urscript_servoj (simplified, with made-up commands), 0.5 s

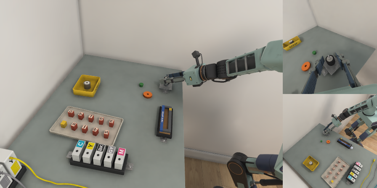R joints -64 53 -65 129 150 40 68, 621 71 850, 82 2 -57, 3 -100 0, 49. Torso joints 244. Base. Camera 254 765 1364, 46 -63 -63, -75 -65 10
servoj([-1.1209, 0.9184, -1.1387, 2.2512, 2.6247, 0.6978, 1.1816])
rq_move(164)
set_torso([0.244])
set_base([0.000, 0.000, 0.0000])

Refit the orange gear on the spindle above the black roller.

servoj([-1.2021, 0.7878, -1.2161, 2.2487, 2.4955, 0.5918, 1.2199])
